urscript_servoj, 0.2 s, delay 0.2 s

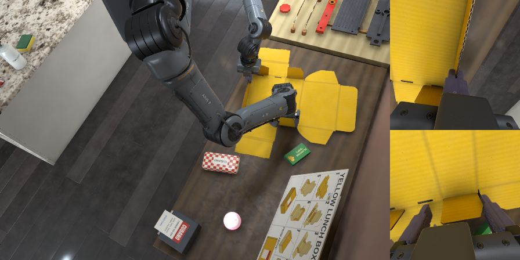R joints 19 19 -56 69 -40 -56 14, 387 -118 846, 9 -3 -100, 96 -24 10, 94. L joints 38 25 -99 88 -51 -44 37, 255 94 869, 0 0 -100, -97 25 0, 2. Torso joints 693. Base. Camera 230 -734 2015, -17 45 -88, 98 3 -17
servoj([0.3334, 0.3323, -0.9719, 1.2120, -0.7057, -0.9817, 0.2412]) # right
rq_move(0) # right
servoj([0.6697, 0.4410, -1.7260, 1.5398, -0.8983, -0.7637, 0.6389]) # left
rq_move(248) # left
set_torso([0.693])
set_base([0.000, 0.000, 0.0000])

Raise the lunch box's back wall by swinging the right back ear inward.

servoj([0.2837, 0.4397, -1.1163, 1.4493, -0.5086, -1.0731, 0.2603]) # right
servoj([0.6609, 0.4355, -1.7374, 1.5173, -0.8633, -0.7656, 0.6222]) # left
rq_move(254) # left
set_base([0.000, 0.000, -0.0001])
